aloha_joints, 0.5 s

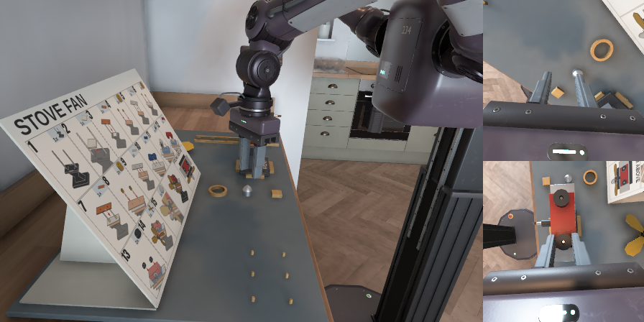R joints 126 38 -115 111 -51 32 -97, 457 -37 213, 0 42 -91, 100 0 0, 25. L joints 119 38 -125 106 -68 16 11, 476 189 100, 1 0 -100, 59 -81 0, 36. Torso joints 776. Base. Camera 499 789 381, 0 -91 -40, -100 -2 5
[2.077, 0.668, -2.176, 1.857, -1.194, 0.288, 0.185, 0.33, 2.204, 0.660, -2.011, 1.937, -0.883, 0.551, -1.698, 0.22, 0.776, 0.000, 0.000, 0.000]

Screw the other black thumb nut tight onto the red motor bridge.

[2.076, 0.668, -2.175, 1.858, -1.194, 0.288, 0.185, 0.33, 2.196, 0.667, -2.006, 1.950, -0.884, 0.527, -1.664, 0.00, 0.776, 0.000, 0.000, 0.000]
